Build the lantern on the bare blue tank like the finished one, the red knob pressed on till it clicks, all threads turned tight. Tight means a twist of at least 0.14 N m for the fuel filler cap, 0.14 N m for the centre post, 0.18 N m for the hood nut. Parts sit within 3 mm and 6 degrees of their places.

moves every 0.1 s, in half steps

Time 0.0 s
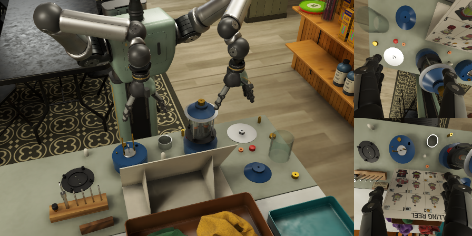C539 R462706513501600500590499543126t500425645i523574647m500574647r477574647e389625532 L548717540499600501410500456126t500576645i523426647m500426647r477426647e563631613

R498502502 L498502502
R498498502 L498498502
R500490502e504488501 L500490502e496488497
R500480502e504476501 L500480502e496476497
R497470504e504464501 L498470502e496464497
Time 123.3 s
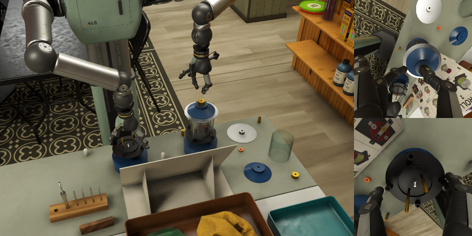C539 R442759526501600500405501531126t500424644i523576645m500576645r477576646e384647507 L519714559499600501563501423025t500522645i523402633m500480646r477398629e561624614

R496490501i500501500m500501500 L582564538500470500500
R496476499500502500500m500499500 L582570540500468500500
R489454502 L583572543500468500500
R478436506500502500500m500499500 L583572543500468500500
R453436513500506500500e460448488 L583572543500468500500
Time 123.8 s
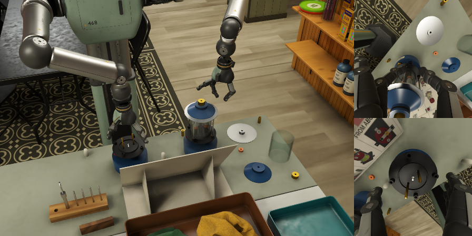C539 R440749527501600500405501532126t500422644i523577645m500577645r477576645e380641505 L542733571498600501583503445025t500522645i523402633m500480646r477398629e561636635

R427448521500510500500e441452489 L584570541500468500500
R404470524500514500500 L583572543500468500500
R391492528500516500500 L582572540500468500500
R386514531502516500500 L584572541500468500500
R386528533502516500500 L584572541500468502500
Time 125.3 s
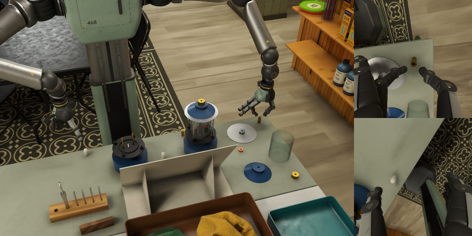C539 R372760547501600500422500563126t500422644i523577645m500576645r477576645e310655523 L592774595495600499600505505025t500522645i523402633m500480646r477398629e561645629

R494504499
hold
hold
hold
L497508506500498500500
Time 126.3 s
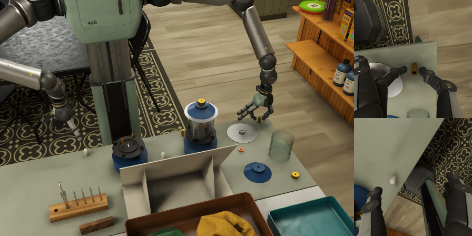C539 R372761547501600500422501563126t500422644i523577645m500576645r477576645e309655523 L591782596495600499600505506025t500522645i523402633m500480646r477398629e561648625

L498506502500500500500
L498502502
hold
Lt500499500m500501500
Lt500496500m500504500
hold
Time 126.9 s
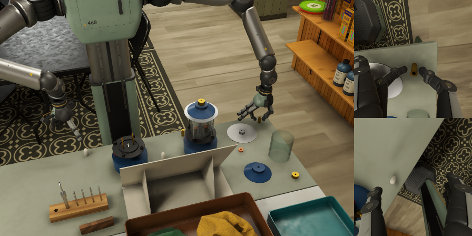C539 R372761547501600500422501563126t500422644i523577645m500576645r477576645e309655523 L591782596495600500600505506024t500522645i523402633m500480646r477398629e561649625

Lt500496500m500504500
Lt500496500m500504500
Lt500496500m500504500
Lt500496500m500504500
Lt500496500m500504500
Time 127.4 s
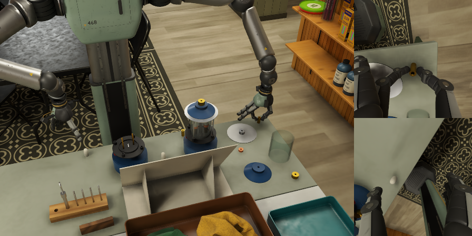C539 R372761547501600500422501563126t500422644i523577645m500576645r477576645e309655523 L591782596495600500600505506013t500516645i523402633m500486646r477398629e561649625

Lt500499500m500501500
Lt500497499i500497497m500506498r500502502
Lt500496498i500501501m500508496r500504504
Lt500494498i500503502m500509497r500506505
Li500504503r500506505
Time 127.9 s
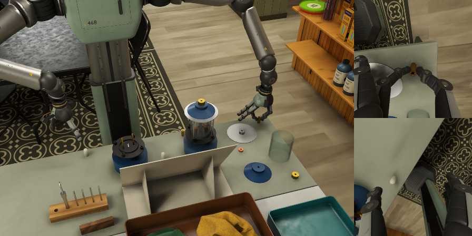C539 R372761547501600500422501563126t500422644i523577645m500576645r477576645e309655523 L591782596495600500600505506010t500515645i523404635m500487646r477400632e561649625

Li500504503r500506505
Li500506504r500506505
L498498502r500507505
L498486502
L496470499i500503502m500508497r500505503
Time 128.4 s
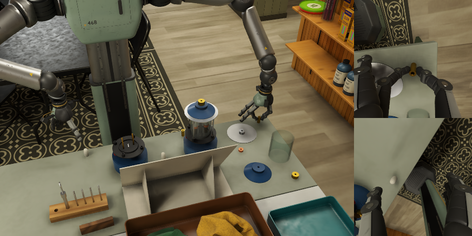C539 R372761547501600500422501563126t500422644i523577645m500576645r477576645e309655523 L591781596495600500600505506010t500515645i523411640m500487647r477410639e561648626

L487448495500504500500i500503502r500505503
L470430488500508500500
L447418478500514498500r500504502
L428416470500520498500
L417418464500524500500
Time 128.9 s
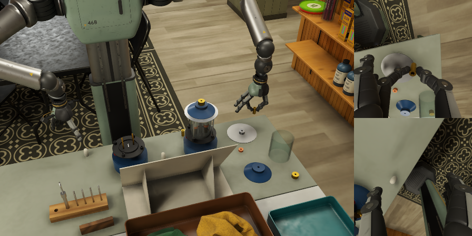C539 R372761547501600500422501563126t500422644i523577645m500576645r477576645e309655523 L581763591496600500600504496010t500515645i523414641m500487647r477416642e560640639

L414420461500526500500r500502501
L412424461502526500500
L410428462502526500500
L406428459500526502500
L408430462500524502500
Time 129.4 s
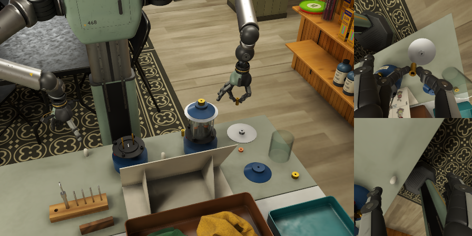C539 R372761546501600500422500563126t500422644i523577645m500576645r477576645e309655523 L557742580496600501596505472010t500515645i523414641m500487647r477417643e559637644

L408428462500526500500
L411430463502526500500
L425442467502522500500
L439458476502516500500
L445464479500514502500
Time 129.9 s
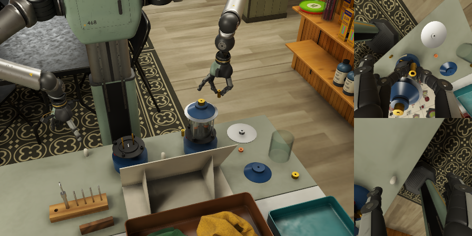C539 R371761546501600500422501563126t500422644i523577645m500576645r477576645e309655523 L538726571496600503589504454010t500515645i523414641m500487647r477417643e561636634

Re498496500 L447464480500514502500e504480456
L443462477500516500500e504468446
L442458475500518500500e502460439
L436462475502518500500e501460433
L424470469502520500500e494448415
